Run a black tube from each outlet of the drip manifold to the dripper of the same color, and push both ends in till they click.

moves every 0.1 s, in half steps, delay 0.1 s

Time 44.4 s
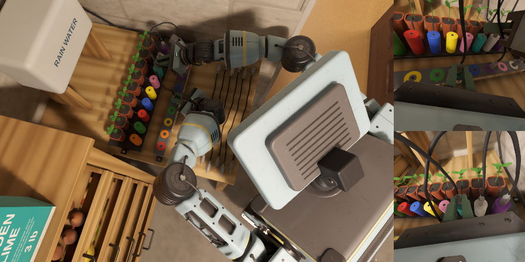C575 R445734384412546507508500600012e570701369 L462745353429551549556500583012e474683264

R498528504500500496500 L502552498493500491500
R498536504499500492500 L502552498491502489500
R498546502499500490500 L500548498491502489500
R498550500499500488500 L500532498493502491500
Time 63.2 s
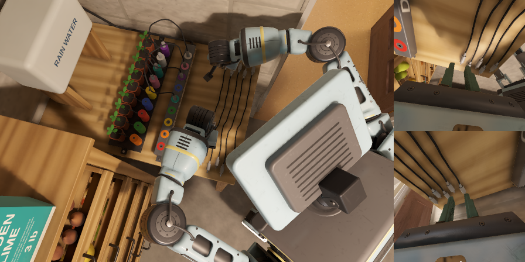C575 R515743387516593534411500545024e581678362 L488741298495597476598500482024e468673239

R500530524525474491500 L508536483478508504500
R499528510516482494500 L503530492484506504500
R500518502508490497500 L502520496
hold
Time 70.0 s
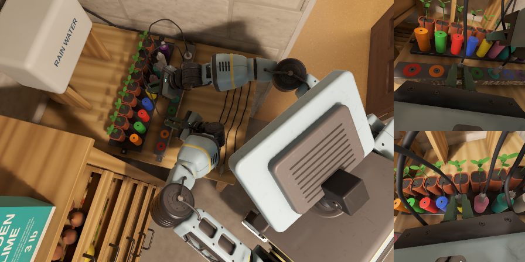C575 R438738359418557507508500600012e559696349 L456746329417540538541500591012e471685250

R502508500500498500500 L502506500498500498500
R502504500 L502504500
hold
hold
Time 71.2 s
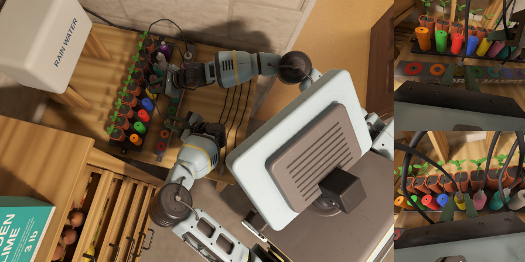C575 R443735359418557506507500600024e562692352 L457746328417541538541500591024e471684250

R592442495499494492500 L535480490497504494500
R602438494499488488500 L537478492495508490500e501472488
R608440491500480480500 L542476498490514483500e498466480
R614446493501470466500e580492538 L547474503485522473500e491466467
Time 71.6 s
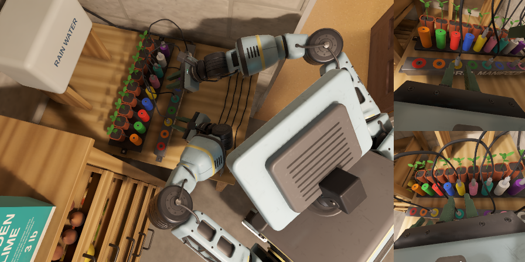C575 R459724358420560503503500600024e579678361 L464742326420545540544500590024e472680248

R616454490504458455500 L555478505478532464500e486468459
R611472489507450451500 L566490499470540459500
R604486492511448451500 L573500491464544459500
R597504500515450450500 L572508481460546460500
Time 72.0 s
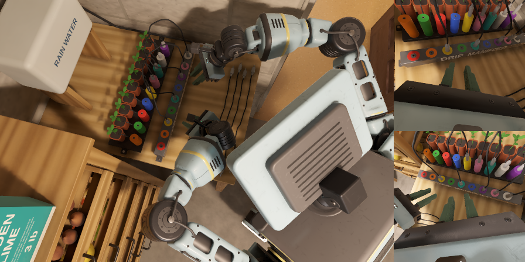C575 R484715356442580487476499597024e592676367 L476738327443569546563501577024e469673241

R588522511521450454500 L567510471458546462500
R581540522526452455500 L560510458454546466500
R574554535528454457500 L553510444451546471500
R565566546530454461500 L544510433449548475500
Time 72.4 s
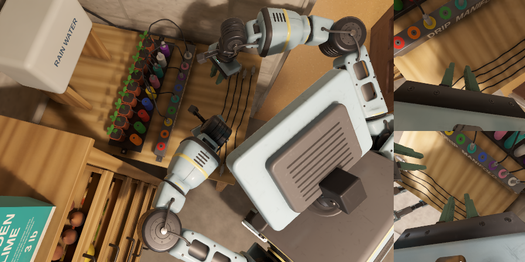C575 R505721359482598488440499580024e592674366 L492739319483594530588501547024e466674236

R558572552533454465500 L533510426448548481500
R550568559537456468500e485502495 L522510421444548486500
R539558564537458472500 L510510419443546490500
R529550569540458476500 L495512414443546496500
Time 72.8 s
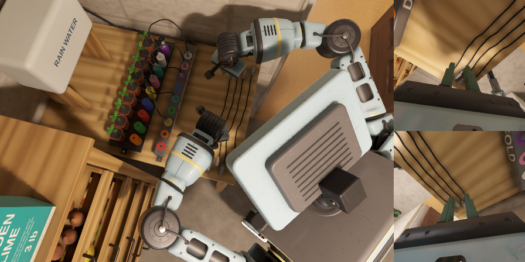C575 R516735371507599512417499556024e589675365 L498741303501600494599500513024e465677237

R520544560538462480500 L486516423448544499500
R513544551535466484500 L485522435452540503500
R508542535527472489500 L489528455462530506500e515510531
R504540520519480494500 L494530477475522507500e519504532
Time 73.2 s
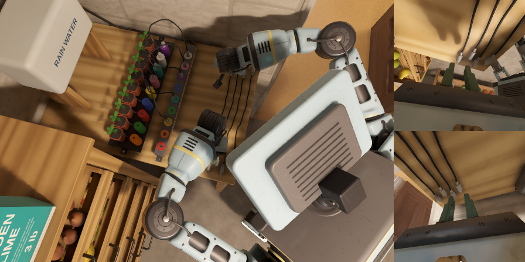C575 R520745384513590540405500532024e588676365 L496746288493591459599499483024e467680242

R503528508514488497500 L497524490484514504500e516496522
Le509498513
L500502498
R500500500
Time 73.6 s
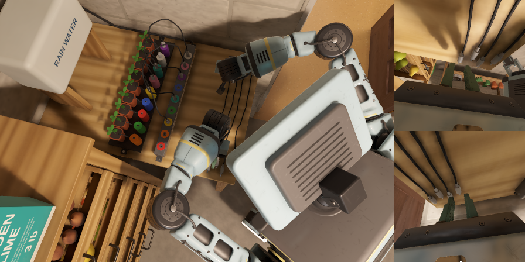C575 R521750385512586549403500524024e587678365 L496749286488587452597500475024e470680247

hold
hold
R498514500500500500497 L498514502500500500497
R498528500500502500500 L498528502
R498536500 L500534500
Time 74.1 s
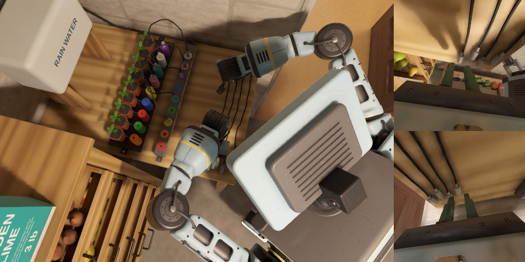C575 R521751385512587549403500524021e587678365 L496750286488587452597500475021e470681247

R500532500 L500532500
R500520500 L500522500
R500512500 L500512500
hold
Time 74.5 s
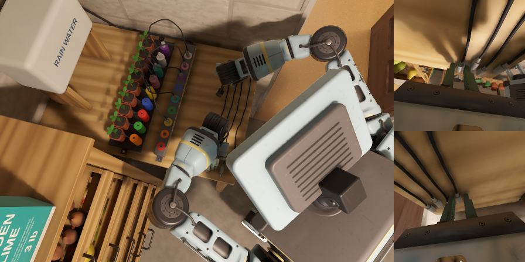C575 R521757385513587548403500525021e585682366 L495757286488587451597499475021e469685248

hold
R500502500500500500479 L500502500500498500479
hold
L500502500500500500500
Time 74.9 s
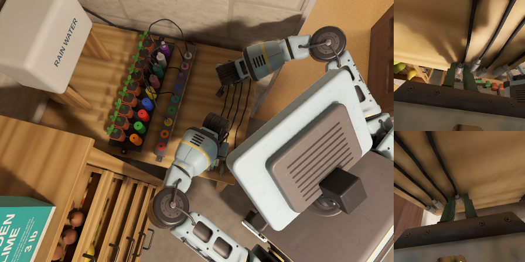C575 R521758385513586549403500525016e585682366 L495757286488587452597500475013e469685248

hold
hold
hold
R498482496490508503500 L500482504510492497500
R493460491479518506500 L499460510522484496500
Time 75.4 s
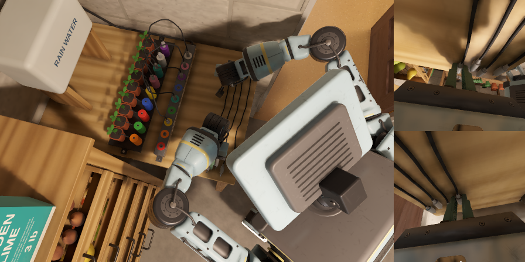C575 R520758385513586549403500525012e585682365 L495757286488587452597500475012e469685248

R485440487469530511500 L492442517534474495500
R476436484463538516500 L486436523542468496500
R466432483458544522500 L481432530550464497500
R462434482456546527500 L477434532552462501500e480462420
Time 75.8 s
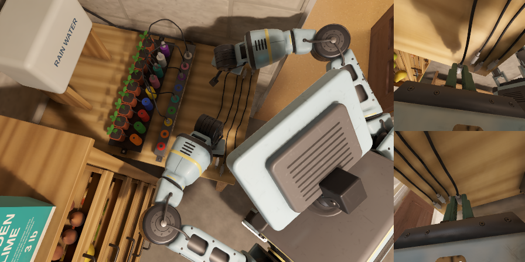C575 R517747383513596527410499544012e586680366 L494746289497596472600501493012e464679237

R458436482457546532500 L473436533555460505500
R456442482461548536500e515496507 L471440535555460509500
R452446483464548540500 L466442540556460514500
R446448481468548541500 L462444546554458519500
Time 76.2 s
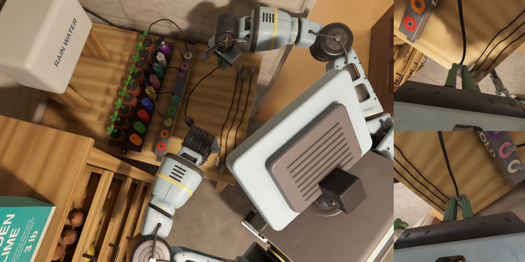C575 R509733379493600494431500573012e588680366 L488732296497599511598500522012e461672220

R444458482470548545500 L457448557552460521500
R437464478475548549500 L451450567551460525500
R431476477481546548500 L440458578547460529500e517478528
R425490475487544548500 L433468589543462532500e521484552
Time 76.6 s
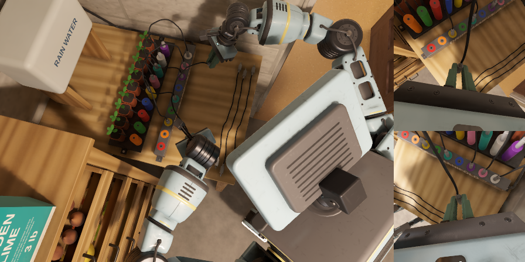C575 R498724376461590482457500591012e595682370 L481722306478588541588500547012e462667214

R423508478490540545500 L421486590537464530500e519502568
R428524479494536543500 L414506585531466529500e513522573
R438536480498530538500 L414532567523472524500e507536566
R452546481499522530500 L418554546516478518500e501546554
